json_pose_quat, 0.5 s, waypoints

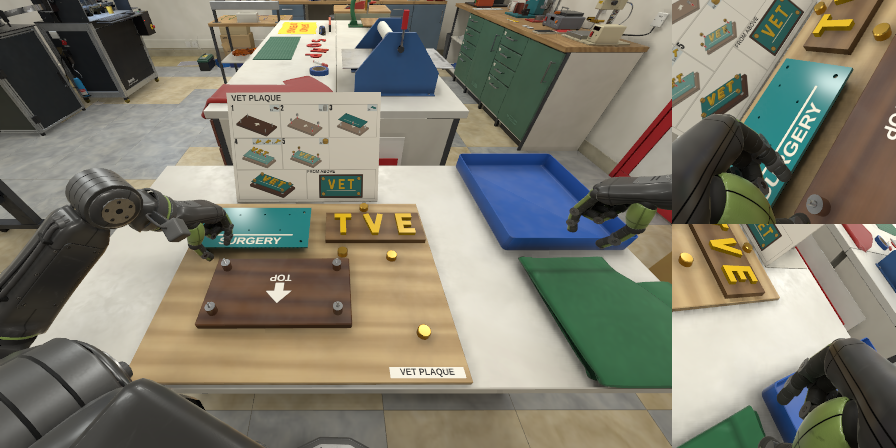R 590 -246 175, 1 0 -100, 52 85 0, 17, tips 15 24 124, 16 70 126, 6 43 74, -10 40 66, -21 39 60. L 335 403 104, 0 0 -100, -99 10 0, 17, tips 15 -24 125, 16 -69 125, 6 -43 74, -10 -40 65, -22 -39 59. Base. Camera 97 34 531, 65 29 -70, 40 -92 0
{"right": {"position": [0.590, -0.246, 0.175], "rotation": [0.003, 0.270, 0.963, 0.000], "gripper": 0.017, "thumb": [0.015, 0.024, 0.124], "index": [0.016, 0.070, 0.126], "middle": [0.006, 0.043, 0.074], "ring": [-0.010, 0.040, 0.066], "little": [-0.021, 0.039, 0.060]}, "left": {"position": [0.335, 0.403, 0.104], "rotation": [0.001, 0.669, -0.743, -0.001], "gripper": 0.017, "thumb": [0.015, -0.024, 0.125], "index": [0.016, -0.069, 0.125], "middle": [0.006, -0.043, 0.074], "ring": [-0.010, -0.040, 0.065], "little": [-0.022, -0.039, 0.059]}, "base": [0.000, 0.000, 0.000]}

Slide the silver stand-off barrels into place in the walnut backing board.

{"right": {"position": [0.590, -0.245, 0.175], "gripper": 0.018, "thumb": [0.015, 0.025, 0.124], "index": [0.015, 0.070, 0.126], "middle": [0.006, 0.044, 0.074]}, "left": {"position": [0.335, 0.403, 0.126], "rotation": [0.002, 0.669, -0.743, -0.002], "middle": [0.006, -0.043, 0.075], "ring": [-0.010, -0.040, 0.066], "little": [-0.021, -0.039, 0.060]}}
